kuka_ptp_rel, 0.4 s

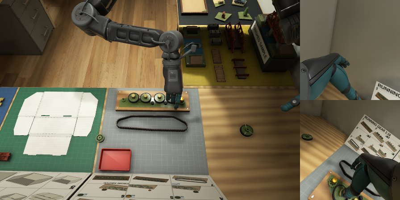R joints 55 41 -72 116 30 -80 70, 511 -91 87, 0 3 -100, 100 4 0, 47, tips 15 5 125, 15 92 125, 6 44 74, -10 40 66. L joints 57 21 -29 90 15 -72 86, 750 165 371, 59 -51 -63, -73 -67 -15, 96, tips 15 12 123, 21 -106 124, 4 -106 125, -13 -107 122. Torso joints 495. Base. Camera 926 -165 748, -52 -3 -86, -2 100 -2

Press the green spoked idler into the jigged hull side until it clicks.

R: PTP_REL {A1 -1.94, A2 12.20, A3 4.70, A4 -3.41, A5 9.08, A6 14.87, A7 -6.25}
R: GRIP(33.1)
R: SET_thumb({thumb_x 0.0, thumb_y 5.4, thumb_z 0.1})
R: SET_index({index_x 0.1, index_y -5.2, index_z 0.2})
